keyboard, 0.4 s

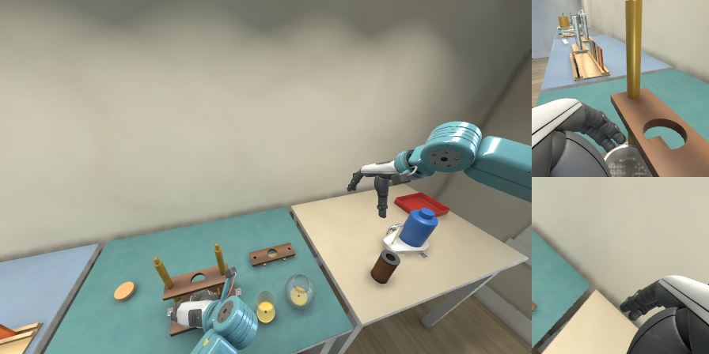R 279 315 387, 0 100 0, -27 0 96, 96, tips 15 -12 123, 21 106 124, 4 106 125. L -195 583 248, -16 79 60, 96 -1 27, 70, tips 15 -3 124, 22 -89 125, 4 -89 125. Base. Camera 686, 0 53 85, 100 0 0

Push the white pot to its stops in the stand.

L> d7 f5 s23 k2 q1 x6 thumb 0 -4 0 index -1 4 0 middle 0 4 0
